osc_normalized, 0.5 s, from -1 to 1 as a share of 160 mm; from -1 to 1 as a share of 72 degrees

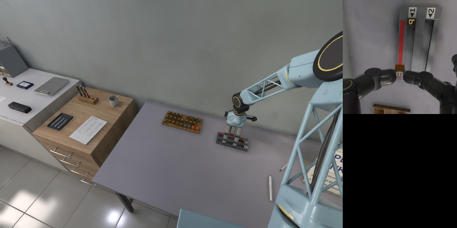R 729 25 838, 13 -4 -99, -99 7 -13, 10, tips 0 -18 158, 30 100 174, 0 16 160, -30 95 176. Camera 17 224 1646, 67 17 -72, 25 -97 0

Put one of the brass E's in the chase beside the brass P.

[-0.107, -0.350, -0.173, -0.015, -0.034, 0.002, 1.00, 0.000, 0.000, 0.000, 0.000, 0.000, 0.000, 0.000, 0.000, 0.000, 0.000, 0.000, 0.000]
